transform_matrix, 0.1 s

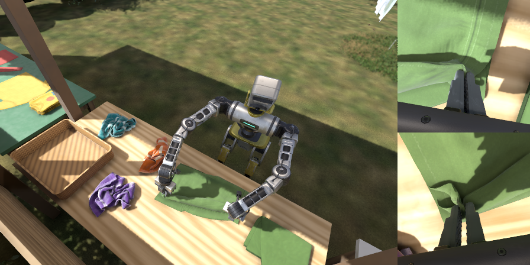R 645 -240 850, 12 0 -99, 2 100 0, 8. L 533 138 843, -34 1 -94, 2 100 0, 3. Base. Camera 994 116 1936, -59 -30 -75, -51 86 6
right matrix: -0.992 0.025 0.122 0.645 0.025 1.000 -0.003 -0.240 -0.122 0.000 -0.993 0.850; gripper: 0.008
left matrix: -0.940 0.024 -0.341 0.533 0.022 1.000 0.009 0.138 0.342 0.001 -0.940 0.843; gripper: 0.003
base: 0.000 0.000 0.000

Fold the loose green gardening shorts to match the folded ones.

right matrix: -0.992 0.024 0.127 0.652 0.024 1.000 0.000 -0.240 -0.127 0.003 -0.992 0.841; gripper: 0.006
left matrix: -0.940 0.024 -0.340 0.537 0.023 1.000 0.009 0.137 0.341 0.001 -0.940 0.838; gripper: 0.000
